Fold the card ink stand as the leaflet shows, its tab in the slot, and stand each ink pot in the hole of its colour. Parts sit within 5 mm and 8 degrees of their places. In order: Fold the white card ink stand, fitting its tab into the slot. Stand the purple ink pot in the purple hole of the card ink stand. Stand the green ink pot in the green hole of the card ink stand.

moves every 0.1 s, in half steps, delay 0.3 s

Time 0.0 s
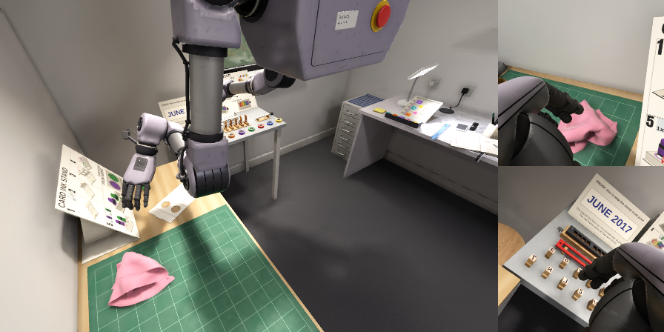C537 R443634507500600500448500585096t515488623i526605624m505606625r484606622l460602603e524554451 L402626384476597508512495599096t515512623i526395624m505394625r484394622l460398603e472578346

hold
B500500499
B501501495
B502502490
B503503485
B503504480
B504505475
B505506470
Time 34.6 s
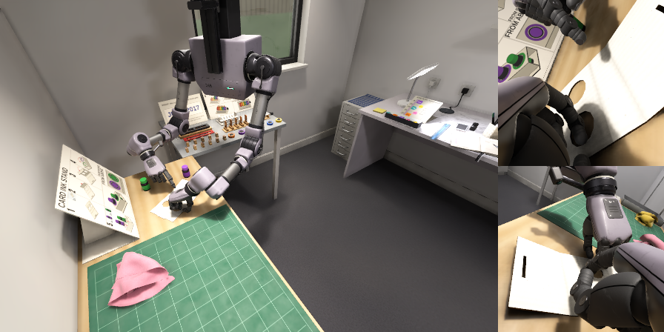C537 R398672450522597498554486417000t533578594i526610621m505540564r489538558l473536555e394644542 L420683413485596478595508470003t515468608i522444610m505456570r489460563l473462557e498642475

hold
Lm500500497r500499497l500499498
hold
hold
R486494490505504497500 L500500500495500503500m500499498r500499499l500499499
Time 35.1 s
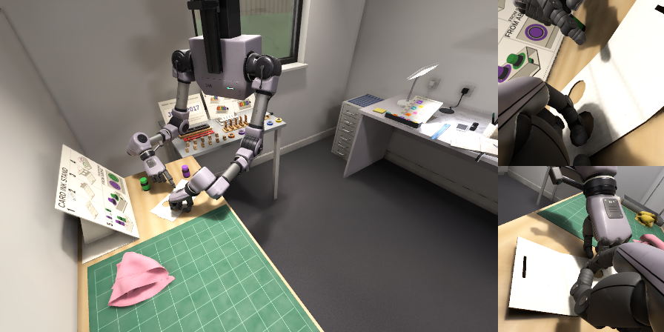C537 R398672450522597498554486417000t533578594i526610621m505540564r489538558l473536555e394644542 L420683413485596478595508470003t515468608i522444610m505456565r488459558l473462553e498642475

R470486479512508495500 L501496502488500507500
R457482457516514492500 L503492507481502510500
R457482440521516491500 L506490510476504513500
R475490422521512491500 L509492514476504513500
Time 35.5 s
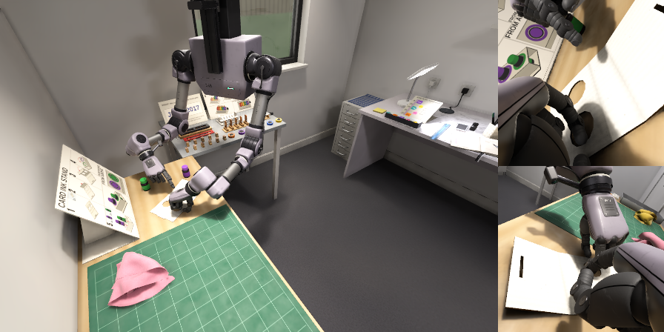C537 R395671448524597501551488415000t533578594i526610621m505540564r489538558l473536555e392643539 L420683413483595475595509470003t515468609i522444610m505455563r488458556l472461552e499642477

R497500409520506492500 L512492517478506513500
R512506404518504492500 L513494515481506510500
R518512408518504494500 L510496511486504507500
R523528429514502495500 L503498507493502504500
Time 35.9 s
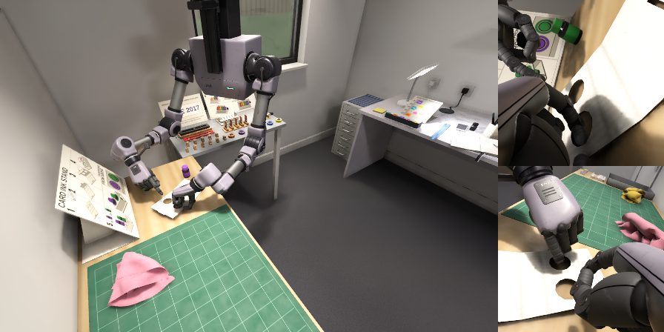C537 R389669433532594514544498410000t533578594i526610621m505540564r489538558l473536555e388637520 L421680416474588460593512465003t515468609i522444610m505455563r488458556l472460552e503645486

R526542453509502496500
R525546479507500497500
R521540491
R511524496
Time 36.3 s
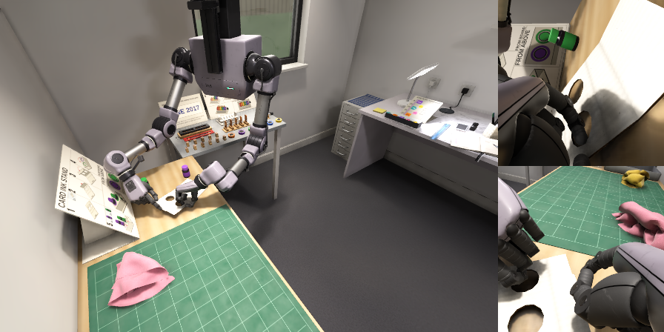C537 R395675418537590524542507410000t533578594i526610621m505540564r489538558l473536555e389627503 L422680417470584455592513463003t515468609i522444610m505455563r488458556l472460552e505646490

hold
L500500500
hold
hold
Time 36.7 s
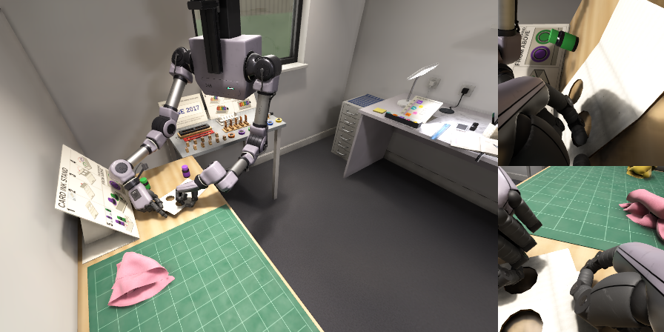C537 R397679417537590525543507410000t533578594i526610621m505540564r489538558l473536555e390626500 L422680417470584455592513463003t515468609i522444610m505455563r488458556l472460552e505646489

R505502505501500502500
R509504512505498505500
R513504515
R511502515 L500502500
R507500514 L500508500
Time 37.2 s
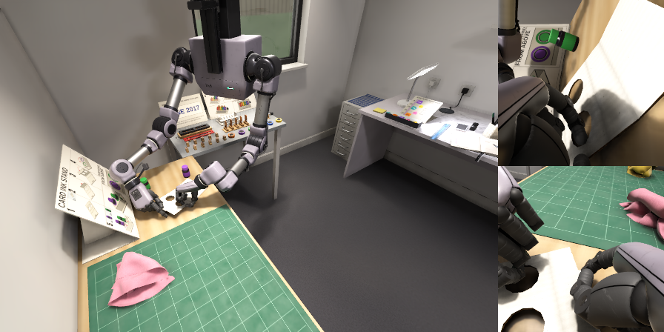C537 R398680418535590526543509410000t533578594i526610621m505540564r489538558l473536555e391627501 L422680417470584455592513463003t515468609i522444610m505455563r488458556l472460552e505646489

R507500514500500500500 L500514500
R511496515498500501500 L498518500
R512494517495500503500 L498518500
R517492523489498504500m500500501 L499514498
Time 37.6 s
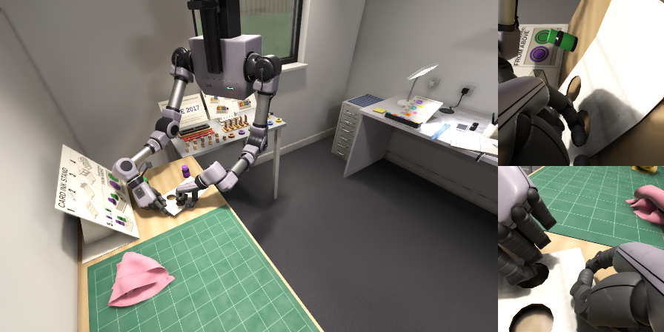C537 R399680421534590526543510410000t533578594i526610621m505540563r489538558l473536555e393630504 L422681417470584456592513463003t514468609i522445609m505455563r488458556l472460552e505646490

R520492527482494506500 Li499513493r500499499l500499499
R520494527478486507500
R517498525474480506500i500497501
R509506521476474507500i500496502
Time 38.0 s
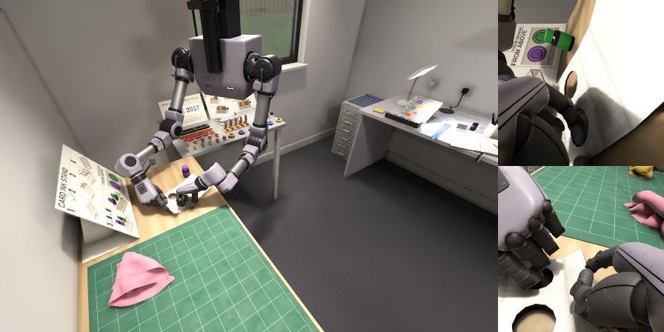C537 R401678425530594517542504409000t533578594i527613620m505540564r489538558l473536555e396635511 L422683417470584456592513463003t513469609i522445608m505455563r488457556l472460551e505646490

R506512518478470505500i500495502
R505514514485470501500
R507518514492474498500i499493503
R507520512496482499500i499493503 Lt507482491
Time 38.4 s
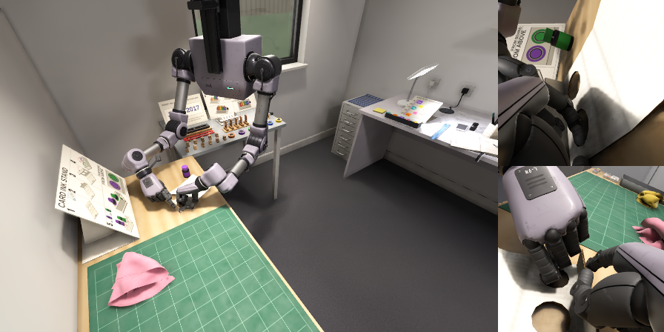C537 R402678427524597506554492416000t533578594i527614620m505540564r489538558l473536555e399639517 L422683417470584456592513463003t513469609i522445609m505455563r488457555l472460551e505646490

R509520512500488500500i499492503 Lt505486494i499510495
R508516510 L502504499t502497499i500502499
Lt499501500i500499500
Ri499492503 L502502500t499502500
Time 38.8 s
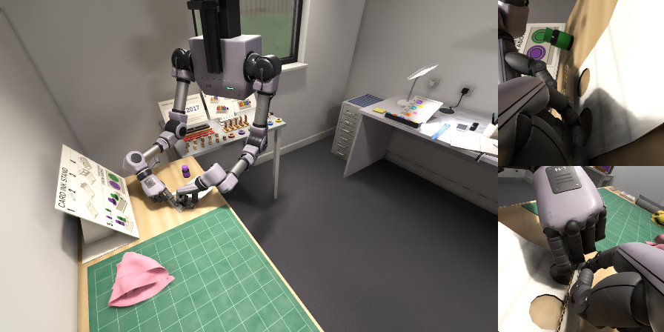C537 R403681428524597504563488423000t533578594i527612621m505540564r489538558l473536555e398639518 L422683417470584455592513462002t513468609i522446608m505455562r488457555l472460551e505646490

Ri499491503 L506498501i500498500
L513482507t500503500i500498501
Ri499490503 L520468513t500504500i500496501
Ri499490503 L526466512508500500500t501505500i501491501m500501503r500501503l500501502
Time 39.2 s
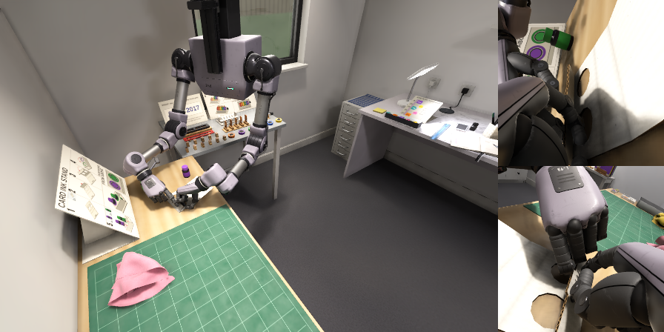C537 R403681428525597504563487424000t533578594i527613620m505540564r489538558l473536555e398639518 L422683417470584455592513462004t512469609i522445608m505455562r488457555l472460551e505646490

L531474507518504500500t502502500i501492501m500501507r500501505l500501504
L539478499529506501500t503500500m500502507r500501506l500501504
L548482497534506502500i500499500m500500506r500501505l500501505
L550482497537508501500m500500505r500501505l500501504
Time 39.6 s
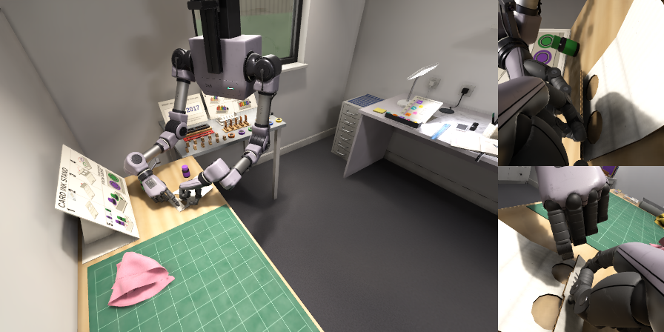C537 R403681429525597505564487424000t533578594i526610621m505540564r489538558l473536555e398639518 L428676419469587463591516462012t513473609i522436609m505457567r488458559l472461553e509647489

L550484497539508501500t501499500m500499504r500501504l500501504
Ri499492503 L550484496539508501500r500501503l500501502
L548488497535506500500
L540488497529506499500
